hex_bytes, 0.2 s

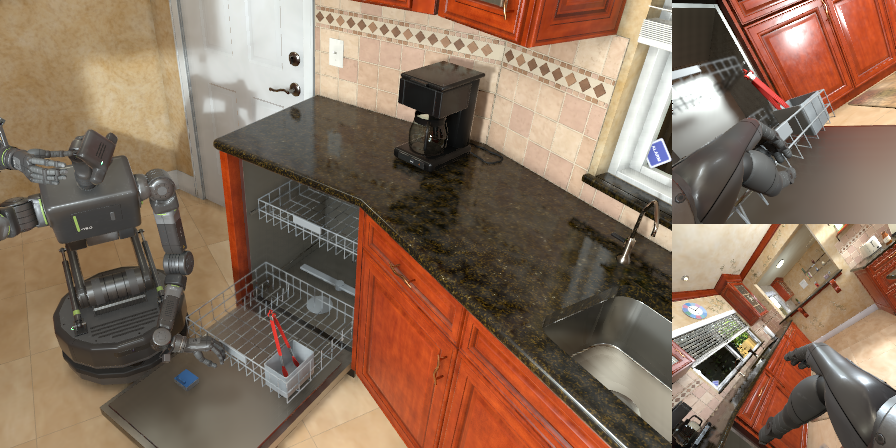R -729 687 1328, 96 10 26, 27 -13 -95, 96, tips 15 -12 123, 21 106 124, 4 106 125, -13 107 122, -28 104 102. L -405 1534 1372, 54 84 -9, -83 51 -23, 14, tips 15 -32 124, 21 -61 125, 4 -62 125, -12 -62 122, -28 -64 109. Camera 1667, 1 55 83, 100 -2 0

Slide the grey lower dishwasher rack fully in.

80080080080080080000080080080080080080080080080080080080080080080076D78985180B7D281ADA8800800800800800800800800800800800800800800800
